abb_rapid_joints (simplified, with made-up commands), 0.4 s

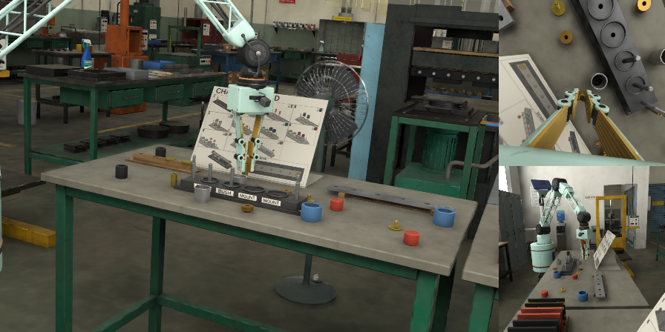R joints 50 42 94 0 44 -104, 561 -641 66, 0 -1 -100, -81 58 0, 17. Torso joints 83. Base. Camera -1049 -1403 481, 88 41 -23, 44 -90 8
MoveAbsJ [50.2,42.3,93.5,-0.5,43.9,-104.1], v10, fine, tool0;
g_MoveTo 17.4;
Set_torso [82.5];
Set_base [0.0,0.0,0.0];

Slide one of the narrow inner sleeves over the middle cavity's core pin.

MoveAbsJ [54.9,37.1,96.6,-0.3,46.1,-128.0], v300, fine, tool0;
g_MoveTo 9.7;
